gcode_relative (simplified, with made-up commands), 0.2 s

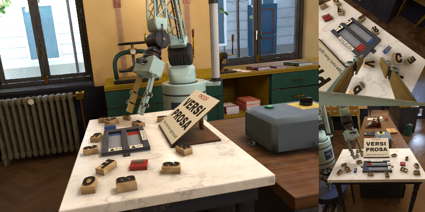R 637 -94 86, 44 -25 -86, -49 -87 0, 67. Base. Camera 1707 354 356, -93 -29 -23, -28 96 -8

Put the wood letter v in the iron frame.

G91 G1 X0.4 Y0.5 Z-1.0
